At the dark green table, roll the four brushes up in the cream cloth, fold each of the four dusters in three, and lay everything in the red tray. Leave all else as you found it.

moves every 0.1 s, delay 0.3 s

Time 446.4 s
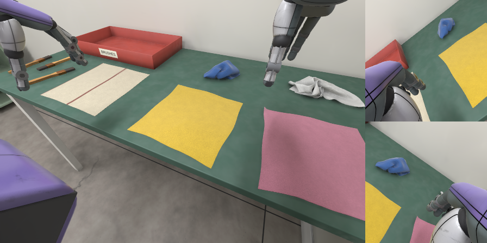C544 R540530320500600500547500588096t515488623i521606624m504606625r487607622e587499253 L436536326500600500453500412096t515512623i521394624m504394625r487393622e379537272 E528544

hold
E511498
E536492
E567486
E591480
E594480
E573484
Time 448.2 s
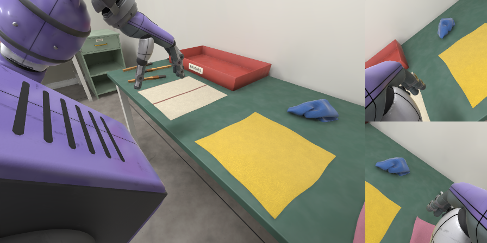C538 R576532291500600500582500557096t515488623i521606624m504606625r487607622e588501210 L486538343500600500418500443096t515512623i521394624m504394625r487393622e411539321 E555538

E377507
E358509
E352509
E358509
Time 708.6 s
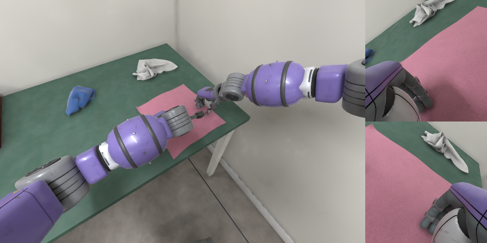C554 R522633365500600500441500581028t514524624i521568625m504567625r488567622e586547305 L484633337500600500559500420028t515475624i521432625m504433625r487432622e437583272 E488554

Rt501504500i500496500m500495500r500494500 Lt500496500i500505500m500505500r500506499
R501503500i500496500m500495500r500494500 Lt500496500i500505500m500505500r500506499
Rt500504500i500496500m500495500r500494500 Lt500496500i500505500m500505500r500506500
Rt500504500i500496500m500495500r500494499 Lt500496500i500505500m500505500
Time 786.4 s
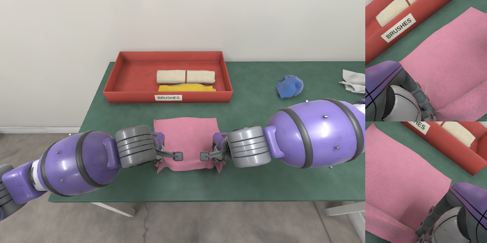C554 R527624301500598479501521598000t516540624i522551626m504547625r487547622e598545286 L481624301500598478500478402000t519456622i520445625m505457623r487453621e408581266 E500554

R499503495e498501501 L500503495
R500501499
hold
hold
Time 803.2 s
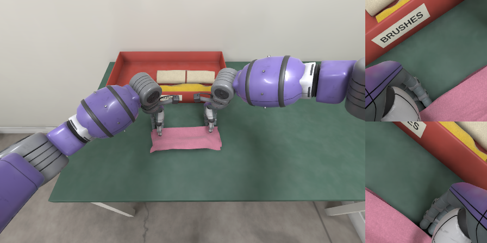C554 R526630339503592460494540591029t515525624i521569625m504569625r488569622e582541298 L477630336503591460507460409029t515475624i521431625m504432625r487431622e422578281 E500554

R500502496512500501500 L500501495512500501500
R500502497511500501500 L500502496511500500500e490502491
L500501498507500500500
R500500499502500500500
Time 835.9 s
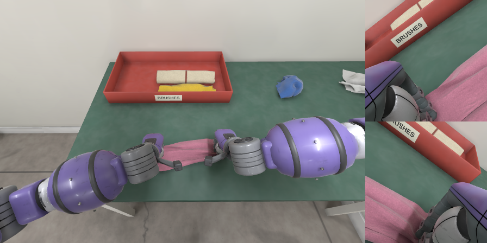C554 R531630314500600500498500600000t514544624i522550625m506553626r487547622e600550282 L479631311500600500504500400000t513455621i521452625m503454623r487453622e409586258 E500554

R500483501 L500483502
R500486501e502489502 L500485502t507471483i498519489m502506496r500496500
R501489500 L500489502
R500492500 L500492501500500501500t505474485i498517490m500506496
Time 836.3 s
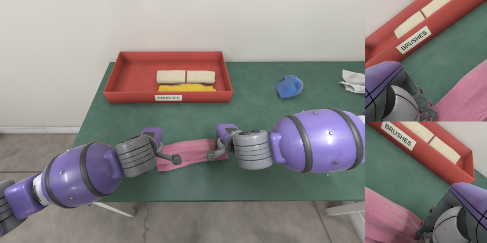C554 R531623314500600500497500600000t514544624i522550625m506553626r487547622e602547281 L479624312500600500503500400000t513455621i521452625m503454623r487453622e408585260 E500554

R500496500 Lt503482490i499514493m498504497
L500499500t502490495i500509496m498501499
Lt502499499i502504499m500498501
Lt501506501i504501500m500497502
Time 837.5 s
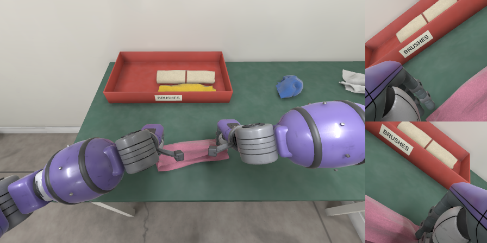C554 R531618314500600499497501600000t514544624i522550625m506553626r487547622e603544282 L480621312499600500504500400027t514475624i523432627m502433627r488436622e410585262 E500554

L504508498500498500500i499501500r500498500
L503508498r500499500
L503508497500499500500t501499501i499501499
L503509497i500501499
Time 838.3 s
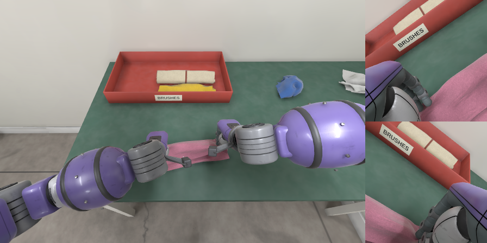C554 R531618314500600499497501600000t514544624i522550625m506553626r487547622e603544282 L483627310500600500509500400034t515478624i521429625m503429626r487429622e413588261 E500554

L500508500
L500506500
L500504500
hold
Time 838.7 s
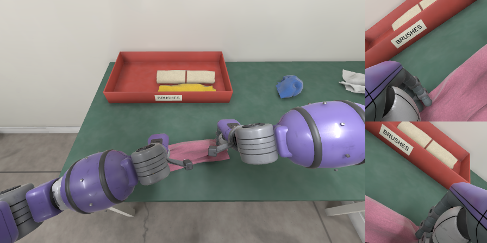C554 R531618314500600499497501600000t514544624i522550625m506553626r487547622e603544282 L483631309500600500510500400033t515477625i521429625m503429625r487429622e414589260 E500554

hold
hold
L500501500
L500502500
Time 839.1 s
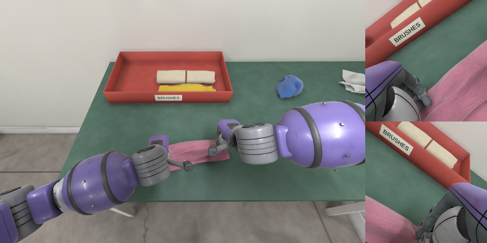C554 R531618314500600499497501600000t514544624i522550625m506553626r487547622e603544282 L483632309500600500510500400033t515477625i521429625m503429625r487429622e414590259 E500554

L500503500
L500503500m501500500
L500503500
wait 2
Lt500499500
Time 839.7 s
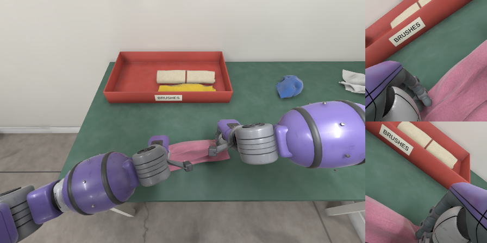C554 R531618314500600499497501600000t514544624i522550625m506553626r487547622e603544282 L484633309500600500510500400033t515478625i521430625m504429625r487429622e414590259 E500554

Li500499501
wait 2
Lt500494500i500505500m500504500r500505500
Li500506500
Lt500494500i500507500m500505500r500505500
Lt500495500i500507500m500505501r500505500
Lt500494499i500507499m500505500r500505500
Lt500494500i500507500m500505500r500505500
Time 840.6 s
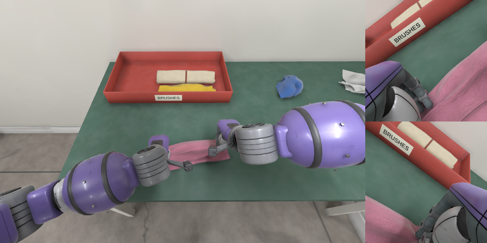C554 R531618314500600499497501600000t514544624i522550625m506553626r487547622e603544282 L484633310500600500510500400024t515473625i521435626m504433625r487434622e414590259 E500554

Lt500495500i500506500m500506500r500505500
Lt500495500i500506500r500505500
L500503499t500493499i500508499m500506499r500506500
Lt500493500i500508499m500506500r500506500
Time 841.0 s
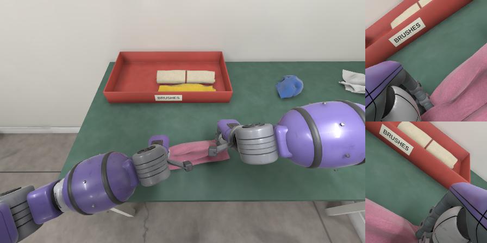C554 R531618314500600499497501600000t514544624i522550625m506553626r487547622e603544282 L484632310500600500510500400013t515468625i521442626m504440626r487440622e414590259 E500554

Lt500493499i500503499m500505500r500506500
Lt501497499m500506500r500506500
L499503499m500507499r500506500
Lt501490497i499505498m500503498
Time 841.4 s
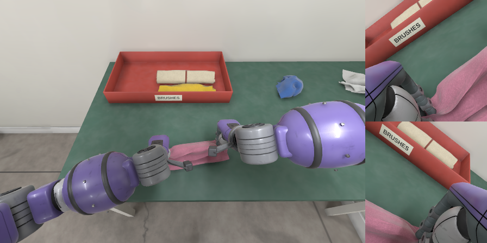C554 R531618314500600499497501600000t514544624i522550625m506553626r487547622e603544282 L484632310500600500510500400004t514465626i521448626m504445626r487447622e414590259 E500554

Lt503474491i499513495m500505496
L500502499t505462482i498519490m501509494
Lt506458478i496521489m501511494
L500503500
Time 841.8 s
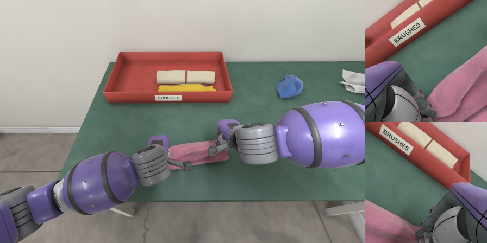C554 R531618314500600499497501600000t514544624i522550625m506553626r487547622e603544282 L484632309500600500510500400000t515465625i522452625m504448625r487453622e414590259 E500554

Li496523488
hold
hold
hold
hold
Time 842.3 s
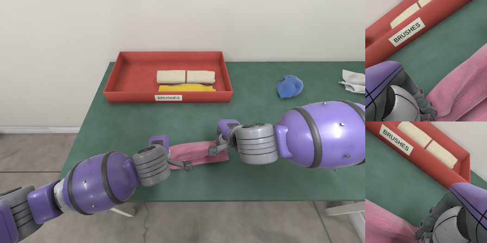C554 R531618314500600499497501600000t514544624i522550625m506553626r487547622e603544282 L484633309500600500510500400000t514461624i522451625m505449624r487453622e414590259 E500554

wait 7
L498497501
L496493502500501500500
L495489503500502500500
L494485503500503500500
L494482504
L494481505500502500500
L495483504500502500500
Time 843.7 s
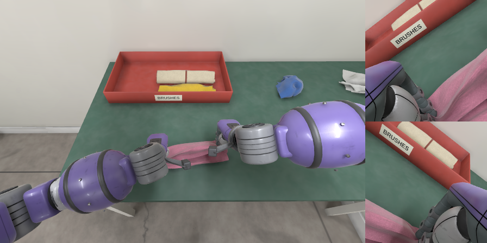C554 R531618314500600499497501600000t514544624i522550625m506553626r487547622e603544282 L482630310500600500508500400000t514460624i522451625m505449624r487453622e413589260 E500554

L495484504500502500500
L496489503500502500500
L497492502
hold
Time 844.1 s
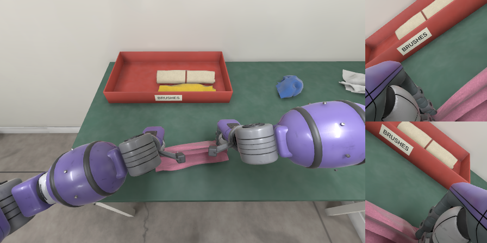C554 R531618314500600499497501600000t514544624i522550625m506553626r487547622e603544282 L480622312500600500505500400000t514460624i522451625m505449624r487453622e410586262 E500554

hold
hold
hold
R500498497 L500498496
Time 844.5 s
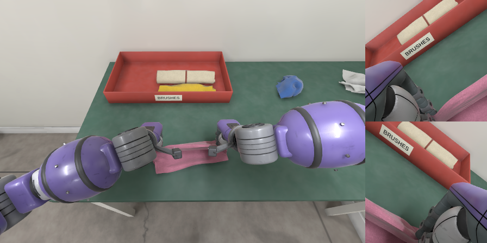C554 R531618314500600499497501600000t514544624i522550625m506553626r487547622e603544282 L479619313500600500503500400000t514460624i522451625m505449624r487453622e409584263 E500554

R500496492 L500495493
R499495487501500499500 L500494488e497498500
R499496484 L500494485
R499498482 L500497483
R500500482 L501500483500501500500
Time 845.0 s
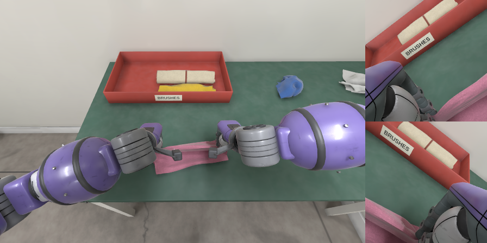C554 R531617312500600500497500600000t514544624i522550625m506553626r487547622e603544281 L479617311500600500503500400000t514460624i522451625m505449624r487453622e409585262 E500554

R500503482 L500503483
R500504482500501500500 L500504484
R500505482e499506499 L500505484
R500506483 L500506484500501500500
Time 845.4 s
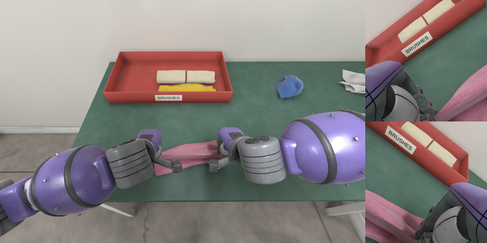C554 R530617304501600500497500600000t514544624i522550625m506553626r487547622e604546280 L479617303500600500503500400000t514460624i522451625m505449624r487453622e408585260 E500554

R500509484 L500508484
R500511485 L500511485
R500512487 L500512487
R500513489 L500514488
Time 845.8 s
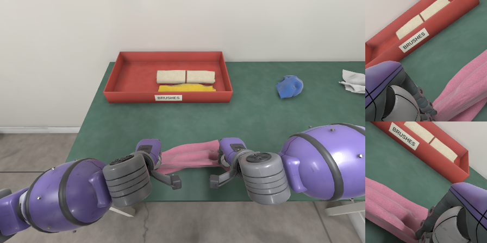C554 R530620297501600500498500600000t514544624i522550625m506553626r487547622e603550279 L479619296500600500502500400000t514460624i522451625m505449624r487453622e407586255 E500554

R500515490 L500515491
R501517492e497509499 L500517493e497500494
R501516495 L499516495
R500514497 L499514497
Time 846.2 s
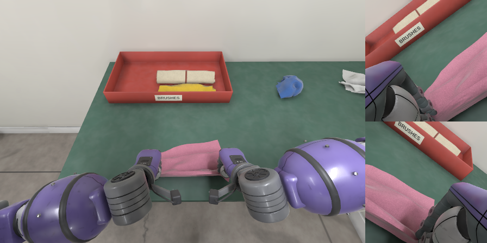C554 R530625292501600500498500600000t514544624i522550625m506553626r487547622e602555277 L479625291500600500501500400000t514460624i522451625m505449624r487453622e406587251 E500554

R500511498 L500511498
R500508499 L500508499
R500504500
hold
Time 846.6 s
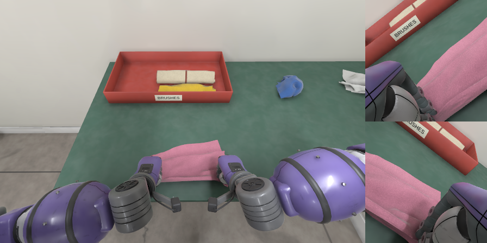C554 R531631290501600500498500600000t514544624i522550625m506553626r487547622e601557277 L479631290500600500502500400000t514460624i522451625m505449624r487453622e405588249 E500554

L500501500
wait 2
R501498500 L500498500
R501495500 L500496500
R500492500 L500493499
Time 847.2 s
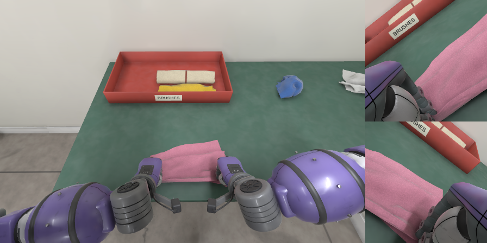C554 R530632290501600500498500600000t514544624i522550625m506553626r487547622e601558277 L479632290500600500502500400000t514460624i522451625m505449624r487453622e405588248 E500554

R500490500 L500490499
R500489499 L500489498500499501500
R500490498499500501500 L501490496
R500494497499499501500e502495501 L501494493500499500500
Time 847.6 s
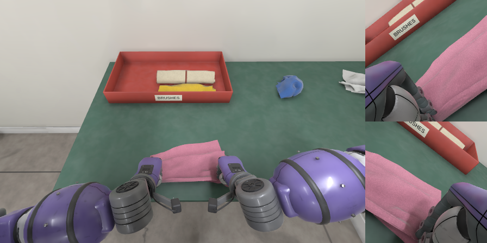C554 R531630290501600500498500600000t514544624i522550625m506553626r487547622e602557277 L479630289500600500501500400000t514460624i522451625m505449624r487453622e405588249 E500554

R500498496e500497501 L501498491500499500500
R500502495500499500500 L501502490500499500500
R500504495500499500500 L501504490500499500500
R500507495500499500500 L501507491
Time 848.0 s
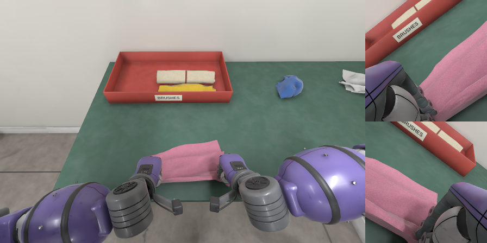C554 R531626289500600500497500600000t514544624i522550625m506553626r487547622e603555277 L479626287500600500503500400000t514460624i522451625m505449624r487453622e406589248 E500554

R500508495 L500508493500499500500
R500509497 L500509495
R500509498 L500509497e499499500
R500507499 L500507500e499499502
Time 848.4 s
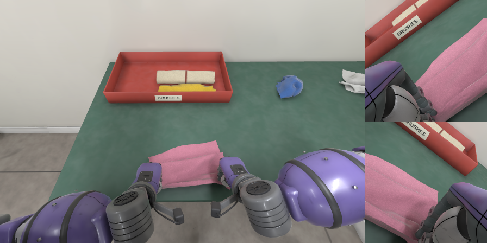C554 R531628288500600500496500600000t514544624i522550625m506553626r487547622e603556276 L480628284500600500504500400000t514460624i522451625m505449624r487453622e406589246 E500554

R500504500 L500505501
R500502500
hold
hold
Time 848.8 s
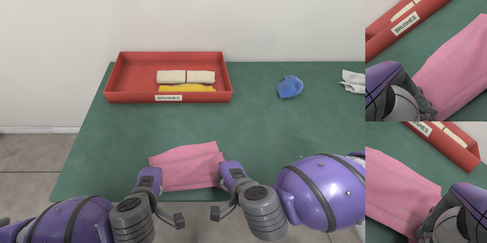C554 R531631286500600500496500600000t513544624i522550625m506553626r487547622e602558275 L480632282500600500505500400000t514460624i522451625m505449624r487453622e406589245 E500554

hold
R500500500501499500500t506532482i498483491m499489494r500502500 L499500499t506466482i497520490m500507496r500498500
Rt503512494i499499498m498500497r499511501 Lt503485493i499502499m499497499r499489501
R500500500500499499500t502487501i500513501m499512500r500516501 Lt501508499i499486500m499487500r499480500
Rt502479501i500517501m500515500r500516500 Lt501516501i499481500m499483501r500480500
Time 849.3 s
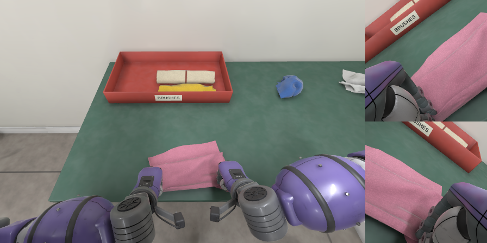C554 R530632286500600500495500600000t513544624i521550625m505553626r487547622e602558275 L480632282500600500505500400000t514460624i522450625m505449624r487453622e406589245 E500554

R500500500t501476502i500515500m500514500r501510499 Lt501520502i499481499m500485501r501488499
R500500498t500488500i500509499m500507499r500508499 L500500498t500512501i500490500m500493501r501495499
R500500497m500502500 L500500497t500503500i500498500
R499500496i500501500r500503500 L500500496r500499500
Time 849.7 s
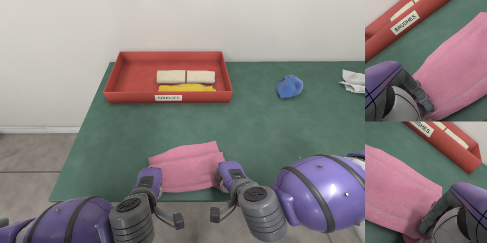C554 R531632286501600500495500600020t515531624i521564626m504566626r487564622e602558276 L480632282500600500505500400020t515470624i521435626m504434625r487433622e406589245 E500554

R499500496 L500500497
R500500496 L500500497
R500500497 L500499497
R500499498 L500498497
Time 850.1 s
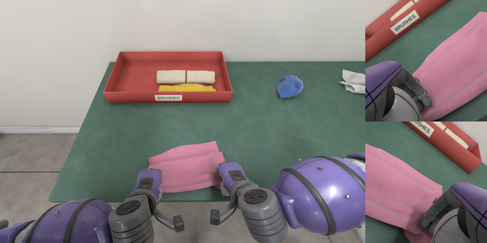C554 R530632285501600500495500600032t515523624i521570625m504570626r487570622e602559275 L480632281500600500505500400031t515476624i521430625m504430625r488430621e406589244 E500554

R500497498 L500497498
R500495499 L500495498499500499500
R500492500e500495503 L500492499
R500490502e501493504 L499490501500500500500
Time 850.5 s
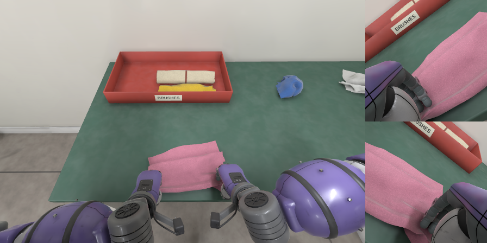C554 R530631284500600500495500600032t515523624i521570625m504570626r487570622e602560275 L479631280500600500505500400031t515476624i521430625m504430625r487430621e406590244 E500554

R500490506 L500489506
R500491511 L501490511
R500491514 L501492517
R500493517 L500495520
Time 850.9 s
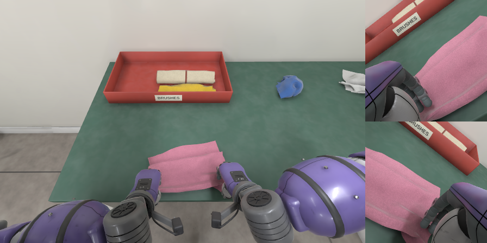C554 R530628284500600500495500600032t515523624i521570625m504570626r487570622e602558276 L479628280500600500505500400031t515476624i521430625m504430625r487430621e406589244 E500554

R500497519 L499498523
R499501519 L499501523e500496513
R499505517e498495505 L500504521e500496512
R499506514e497496505 L500506517
